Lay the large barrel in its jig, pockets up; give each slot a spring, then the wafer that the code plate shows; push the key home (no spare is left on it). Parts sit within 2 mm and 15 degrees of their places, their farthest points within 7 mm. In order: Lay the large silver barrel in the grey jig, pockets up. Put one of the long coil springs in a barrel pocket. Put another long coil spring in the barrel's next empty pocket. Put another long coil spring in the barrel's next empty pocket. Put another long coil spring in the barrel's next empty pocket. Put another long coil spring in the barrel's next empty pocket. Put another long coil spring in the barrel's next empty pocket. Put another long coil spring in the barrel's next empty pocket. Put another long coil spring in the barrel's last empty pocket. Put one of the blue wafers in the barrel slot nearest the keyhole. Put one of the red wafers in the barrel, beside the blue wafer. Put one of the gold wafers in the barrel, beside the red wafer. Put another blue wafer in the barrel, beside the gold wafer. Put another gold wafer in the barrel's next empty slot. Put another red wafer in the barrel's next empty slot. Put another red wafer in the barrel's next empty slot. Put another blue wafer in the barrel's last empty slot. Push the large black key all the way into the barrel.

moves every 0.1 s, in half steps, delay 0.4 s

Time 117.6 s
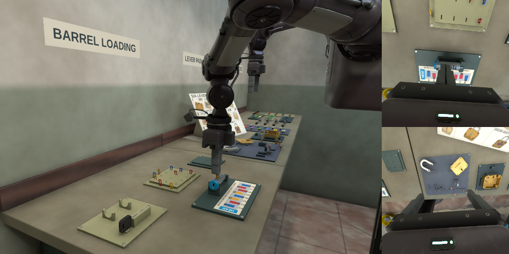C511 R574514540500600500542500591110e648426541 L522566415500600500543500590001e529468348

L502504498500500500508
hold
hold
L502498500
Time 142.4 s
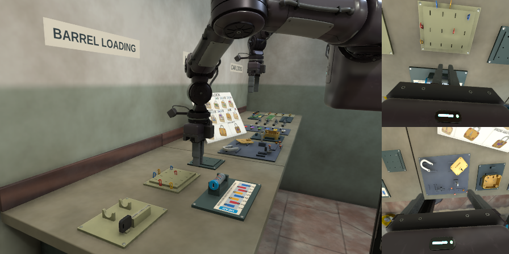C511 R574514540500600500542500591110e648426541 L507566431502600499543500590013e523469365

L489524506
L500518498
L501512496
L501506496
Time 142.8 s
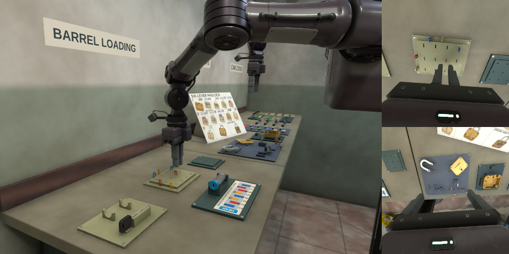C511 R574514540500600500542500591110e648426541 L491573442504600498543500590013e521474384

L502502498
hold
hold
hold
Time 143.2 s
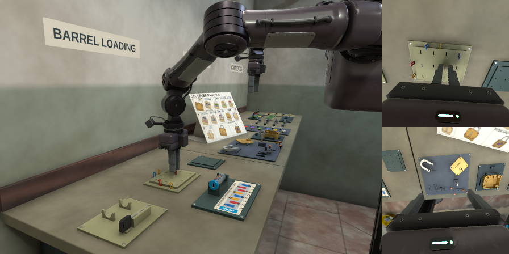C511 R574514540500600500542500591110e648426541 L490576443503600499543500590013e521476385

L502498498500500500487
hold
hold
hold
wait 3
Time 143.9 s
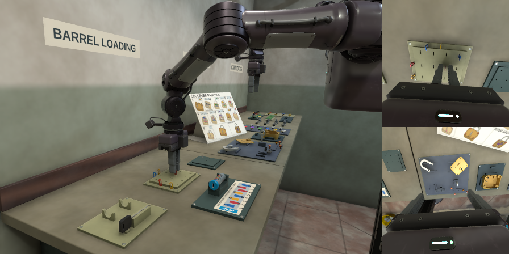C511 R574514540500600500542500591110e648426541 L490577443503600499543500590013e521476385

L502496498
L502490498
L502484498
L509472494
L521456485
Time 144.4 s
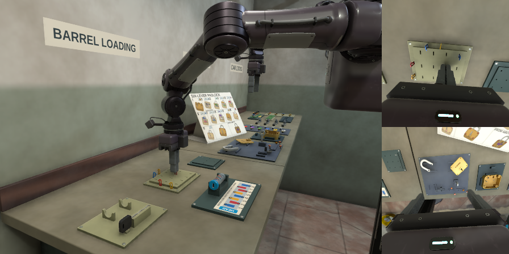C511 R574514540500600500542500591110e648426541 L490577443503600498543500590001e521476385

L541446471e501468455
L566448455500500502500e505466436
L582458445e509474418
L587470440502500502500
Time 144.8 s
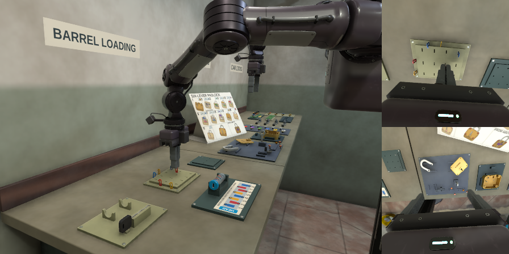C511 R574514540500600500542500591110e648426541 L492570442503600499543500590001e521472381

L585484441500500502500
L582496445500500502500
L568506457
L547516470
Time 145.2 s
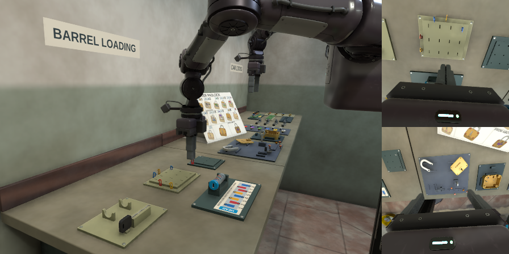C511 R574514540500600500542500591110e648426541 L506562433501600499543500590001e523467368

L525518484500500500500
L509514494e499500504
L504508499
L502504500
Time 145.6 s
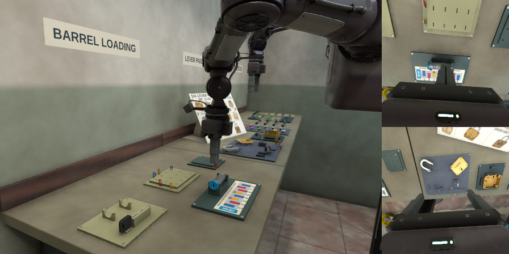C511 R574514540500600500542500591110e648426541 L522561422500600500543500590001e527468353

L502502498
L502500498
hold
hold
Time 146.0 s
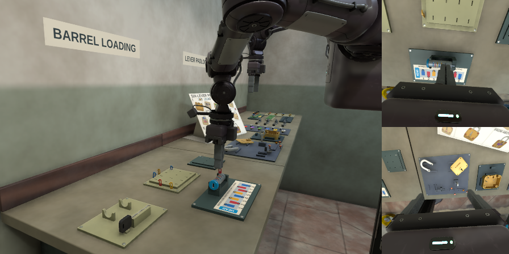C511 R574514540500600500542500591110e648425541 L524564421500600500543500590001e527468352

hold
L502502500
L502504500
hold
L502502500
hold
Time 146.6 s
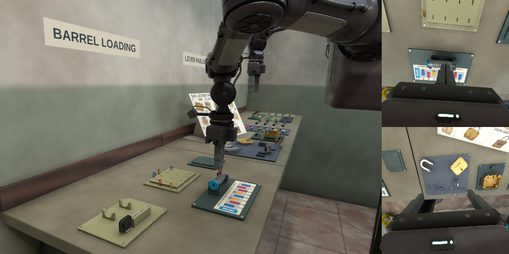C511 R574514540500600500542500591110e648425541 L524565421500600500543500590001e527469352

L502500502
L502502502
L504504499
L505502497
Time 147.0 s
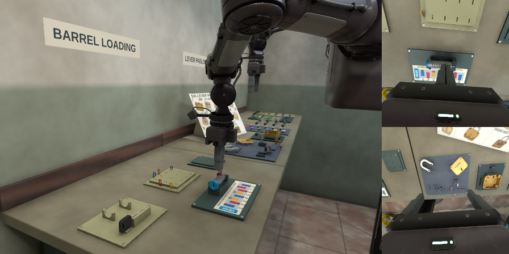C511 R574514540500600500542500591110e648425541 L524566421500600500543500590001e527469353

L505500497
L505500497
hold
hold
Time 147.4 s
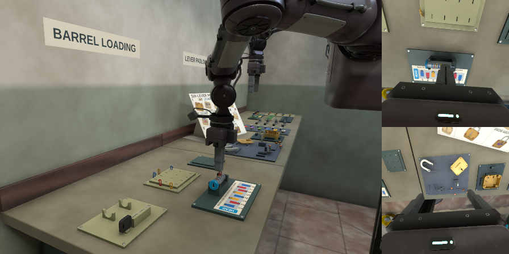C511 R574514540500600500542500591110e648425541 L524566421500600500543500590001e527470353

L503504497
L502510498
L502510498
L502506498500500498510
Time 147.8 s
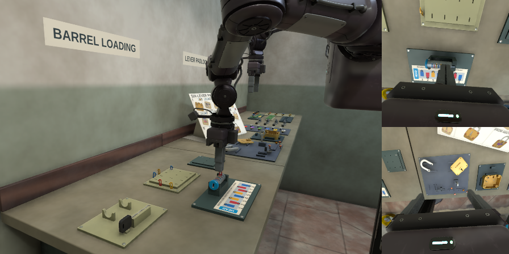C511 R574514540500600500542500591110e648425541 L525566421499600500543500590001e527470352

L503504497500500500508
L503502497500500500500
hold
hold
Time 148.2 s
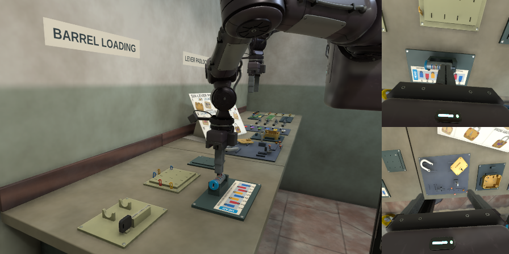C511 R574514540500600500542500591110e648425541 L525568421500600500543500590001e527470353

L502498500
L500496500
L500490500
L498482500500500500505
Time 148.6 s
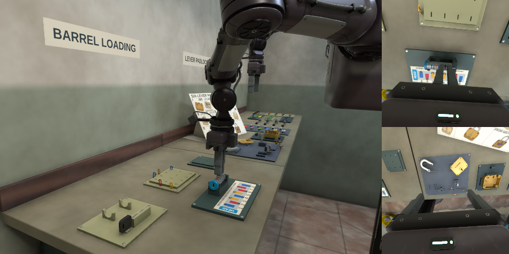C511 R574514540500600500542500591110e648425541 L525569421500600500543500590009e527471353

L488480511
L471482525
L450490543500500502500
L435498557e481496565
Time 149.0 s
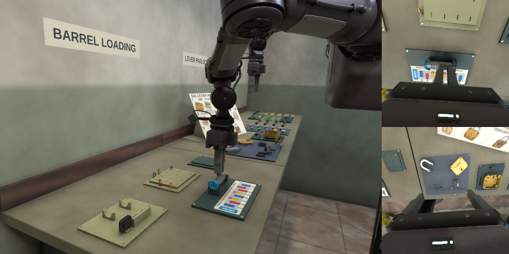C511 R574514540500600500542500591110e648425541 L525567421500600500543500590009e527470353

L428504563500500502500e483494571
L424506563503500503500
L426510563
L428514563501500504500
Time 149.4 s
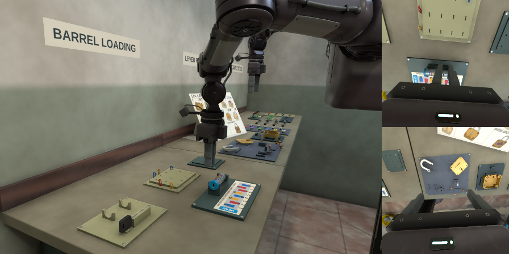C511 R574514540500600500542500591110e648425541 L516565428500600500543500590014e525469358

L431520558501500504500
L438524552
L455528538e505518571
Re490496502 L474528522
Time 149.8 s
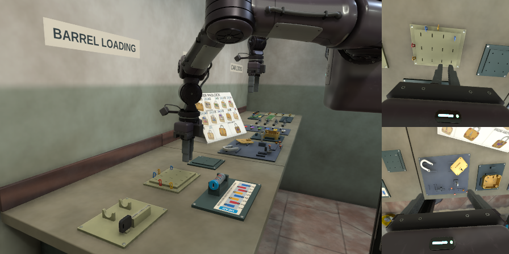C511 R574514540500600500542500591110e648426541 L497567444498600501543500590014e521471379

L487522507e506520527
L498518498e503522512
L503514493e503512505
L500502498
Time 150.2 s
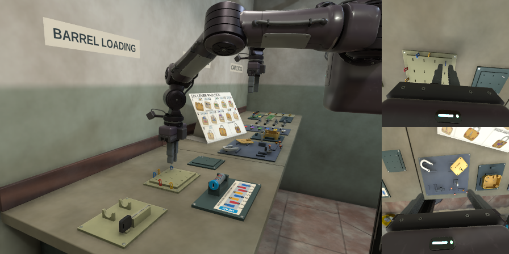C511 R574514540500600500542500591110e648427540 L487573453497600501543500590014e522474391

hold
hold
hold
L501500496
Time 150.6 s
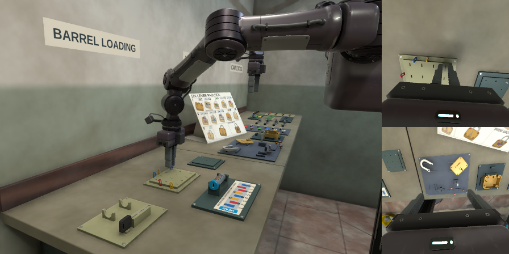C511 R574514540500600500542500591110e648426541 L485576454497600501543500590014e523476395

L501500496500500502486
hold
hold
hold
hold
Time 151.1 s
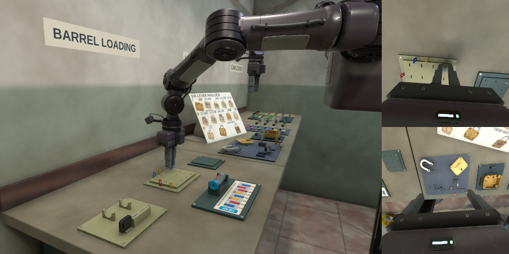C511 R574514540500600500542500591110e648426541 L485577454497600501543500590014e523476394

hold
hold
L502496498
L503494497
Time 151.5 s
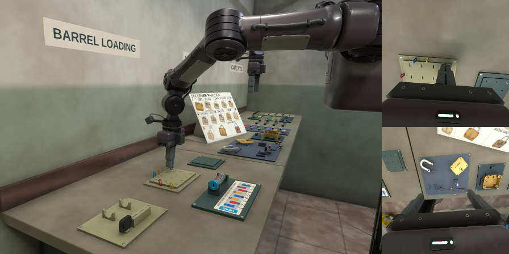C511 R574514540500600500542500591110e648426541 L485577454496600501543500590001e523476394

L503488497
L505480495
L514466487
L528454476
L550450457500500498500
L569456442
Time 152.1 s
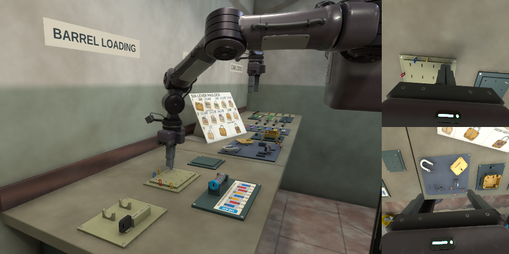C511 R574514540500600500542500591110e648426541 L485575454496600501543501590001e523476394

L576466437499500496500e502478424
L580476434e507480429
L582484433
L582488433499500496500
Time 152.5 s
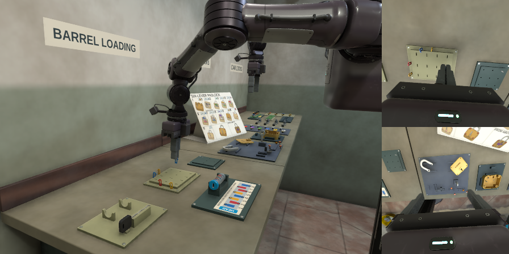C511 R574514540500600500542500591110e648426541 L492567449497600501543500590001e521471384

L576496437
L568504445
L550512458498500498500
L531518475
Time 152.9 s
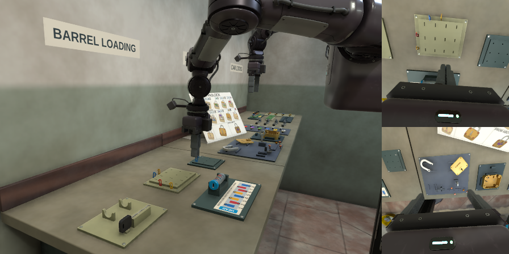C511 R574514540500600500542500591110e648426541 L511560433498600501543500590001e524467362

L516518488
L505512497500500498500
L500506500
L502502500
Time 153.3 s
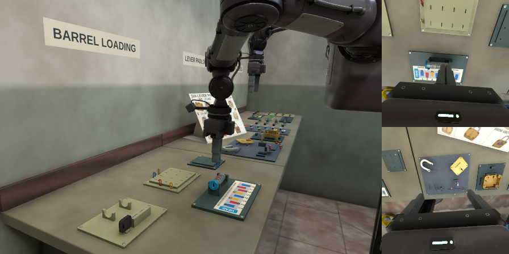C511 R574514539500600500542500591110e648426541 L524562422499600500543500590001e527469353

hold
L502500498
hold
hold
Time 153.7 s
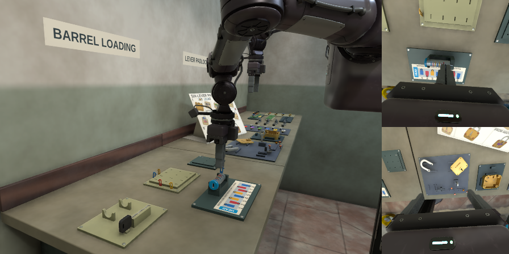C511 R574514540500600500542500591110e648426541 L525564422500600500543500590001e527470353

L502500500
L504502499
L504504499
hold
L502500500
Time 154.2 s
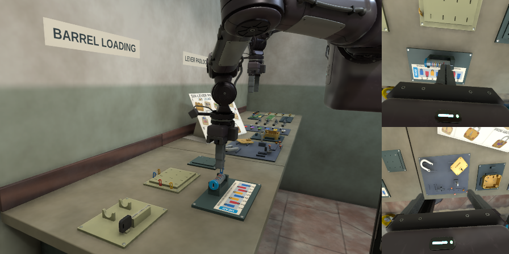C511 R574514540500600500542500591110e648426541 L525565422500600500543500590001e527470353

L502500502
L500502502e497494505
L500504500
L498504498
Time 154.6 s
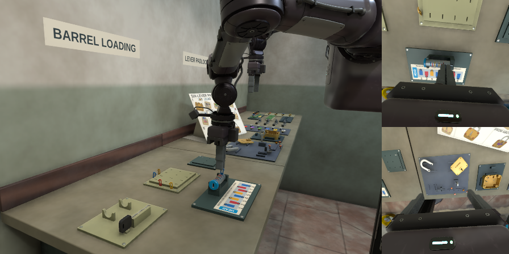C511 R574514540500600500542500591110e648426541 L525565422500600500543500590001e527470353

L496504499
hold
hold
hold
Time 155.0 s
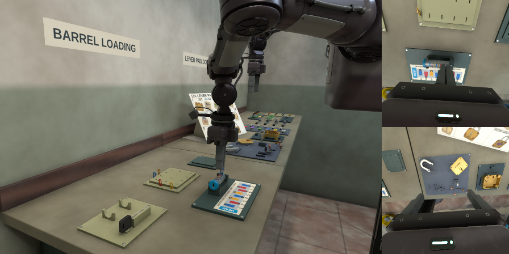C511 R574514540500600500542500591110e648426541 L525566422500600500543500590001e526470354

L502500498
L503496495
L503494495
L503492497
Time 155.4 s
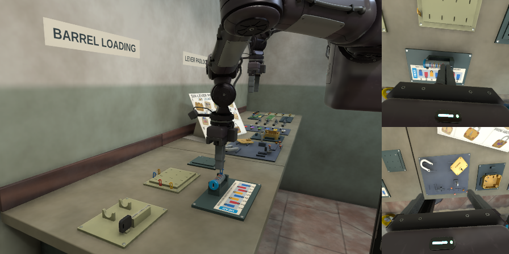C511 R574514540500600500542500591110e648426541 L525566422500600500543500590001e526470354

hold
hold
hold
hold
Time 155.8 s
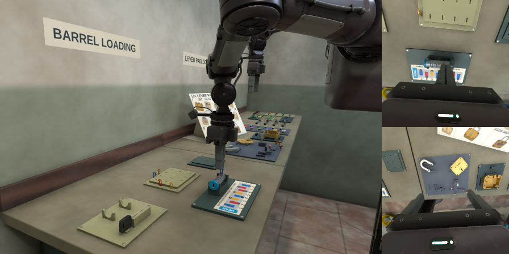C511 R574514540500600500542500591110e648426541 L525565422500600500543500590001e526469354

hold
hold
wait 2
L503500495
L503502493
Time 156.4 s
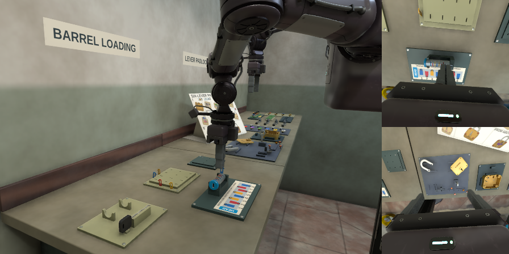C511 R574514540500600500542500591110e648426541 L525565422500600500543500590001e526469353

hold
L502502498
L502502500
L502500502
L502500502
hold
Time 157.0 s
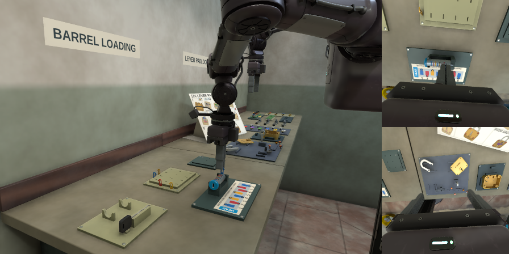C511 R574514540500600500542500591110e648426541 L525565421500600500543500590001e527470353

L504500501
hold
hold
L502500500
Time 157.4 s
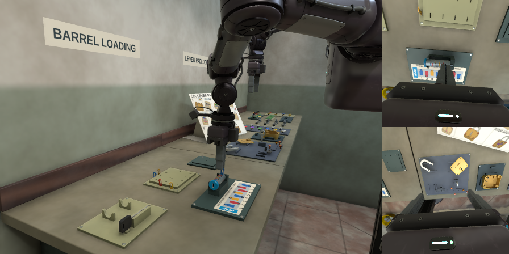C511 R574514540500600500542500591110e648426541 L525565422500600500543500590001e527470353

L502502500
L500504500
L498504498
L494504499
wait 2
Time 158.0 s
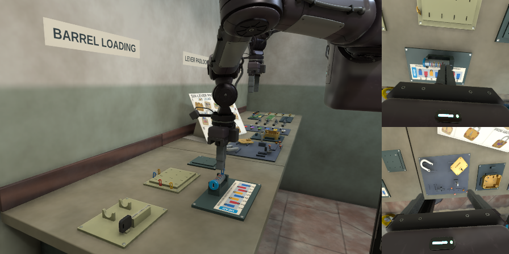C511 R574514540500600500542500591110e648426541 L526566422500600500543500590001e526470354

hold
hold
L501500496
L501496496
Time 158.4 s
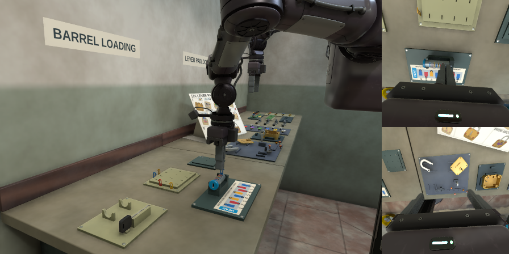C511 R574514540500600500542500591110e648426541 L525566422500600500543500590001e526470354

L503492495
L505492497
hold
hold
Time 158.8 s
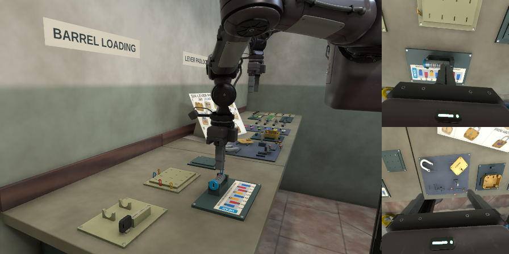C511 R574514540500600500542500591110e648426541 L525566422500600500543500590001e526470354

hold
hold
hold
hold
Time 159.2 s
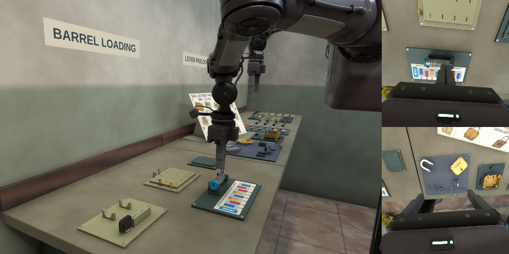C511 R574514540500600500542500591110e648426541 L526565422500600500543500590001e527470353

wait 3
L502500500
L502500502
L502502502
L502502500
L502502498
hold
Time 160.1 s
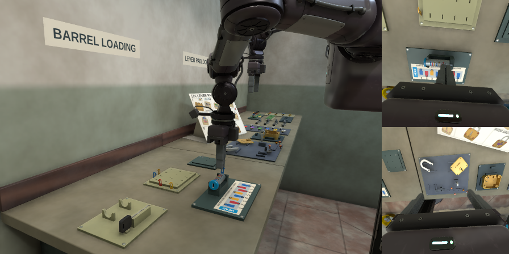C511 R574514540500600500542500591110e648426541 L526565422500600500543500590001e526470354

L501500496
hold
L499500496
L499500496
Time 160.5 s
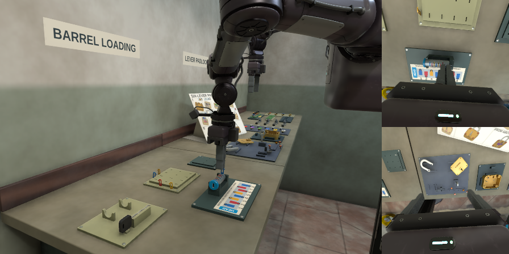C511 R574514540500600500542500591110e648426541 L526565422500600500543500590001e526470354

hold
L501500496
L502500498
L502502500
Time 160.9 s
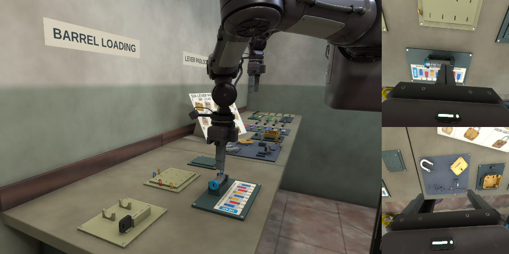C511 R574514540500600500542500591110e648426541 L525566422500600500543500590001e526470353

L498504502
L497504505
hold
hold
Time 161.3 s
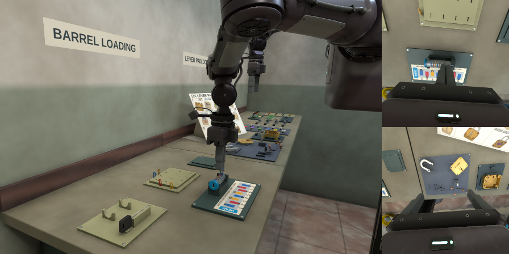C511 R574514540500600500542500591110e648426541 L525566421500600500543500590001e527470353

L500500500
hold
hold
hold
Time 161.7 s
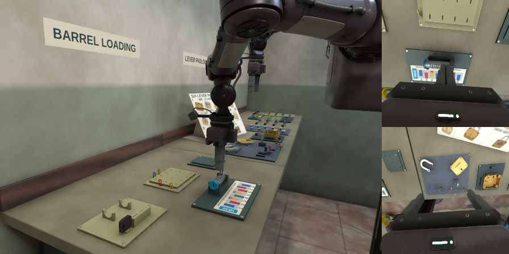C511 R574514540500600500542500591110e648426541 L525566422500600500543500590001e526470354

hold
L498500500
hold
hold
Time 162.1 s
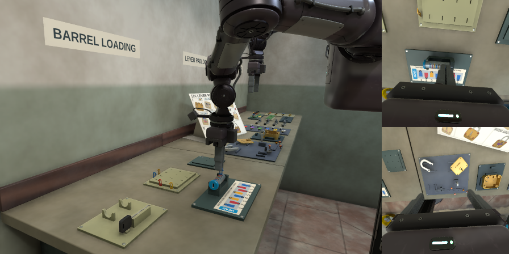C511 R574514540500600500542500591110e648426541 L525566422500600500543500590001e526470354

hold
L500498500
hold
hold
L500504500
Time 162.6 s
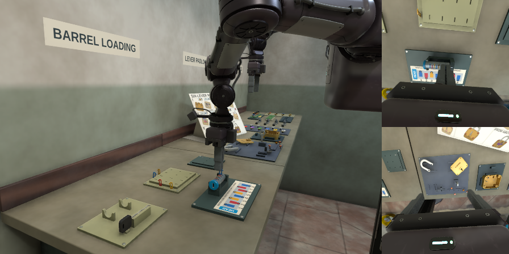C511 R574514540500600500542500591110e648426541 L524566422500600500543500590001e526470354

L502510498
L502510498
L502508500500500500510
L502504500500500500508
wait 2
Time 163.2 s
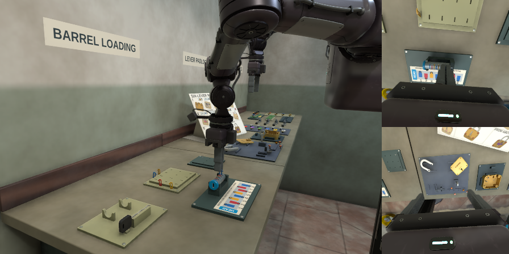C511 R574514540500600500542500591110e648426541 L524567422500600500543500590001e526471355

hold
hold
L502498498
L502490498
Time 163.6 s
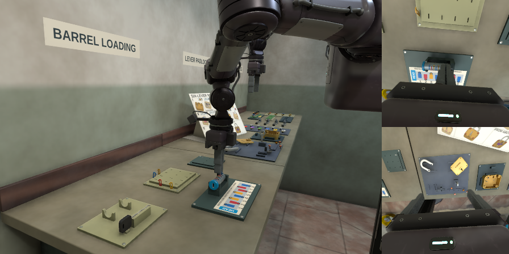C511 R574514540500600500542500591110e648426541 L524569423500600500543500590008e526471355

L502482498500502502518
L501482494500512502500
L499484488500526500500e503486495
L496488482500552500500e505482487
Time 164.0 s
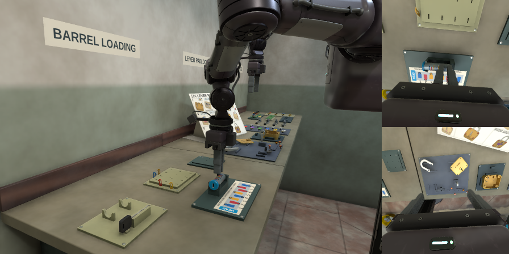C511 R574514540500600500542500591110e648426541 L524568422500600500543500590009e526471354

L495494477500578500500e507486486
L495496475500590500500e508492482
L495496475500596500500e508490482
L494498473500598500500e509490484
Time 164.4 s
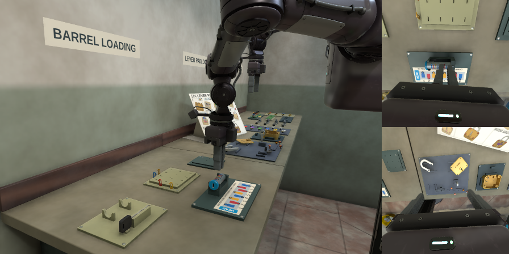C511 R574514540500600500542500591110e648426541 L524565421500600500552500585015e527469353

L494500473500596500500e509492486
L495500475500588500500
L495500478500576500500
L496500482500552500500
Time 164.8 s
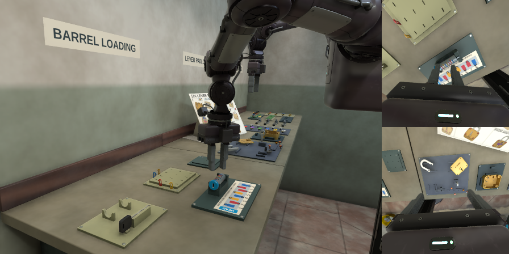C511 R574514540500600500542500591110e648426541 L522564416500600500596500526027e529466347

L497500486500530500500
hold
hold
L502498498
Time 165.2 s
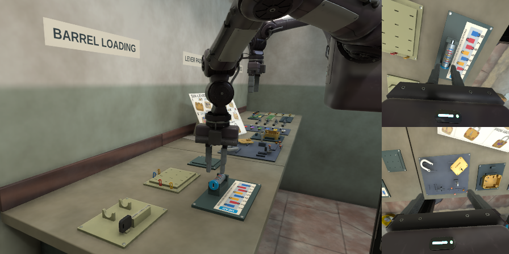C511 R574514540500600500542500591110e648426541 L521564410500600500594500465027e532465343

hold
L500498498
L490496490
L477492476
L454494457
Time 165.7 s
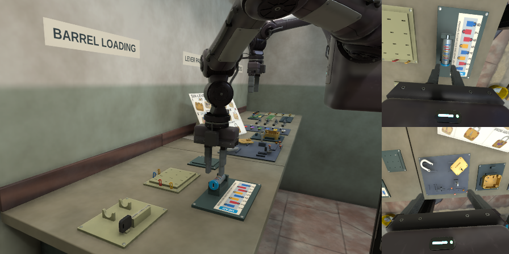C511 R574514540500600500542500591110e648426541 L520564409500600500590500457027e532465343

L434496439e517496476
L423500429
L419502427500502502500
L419504427
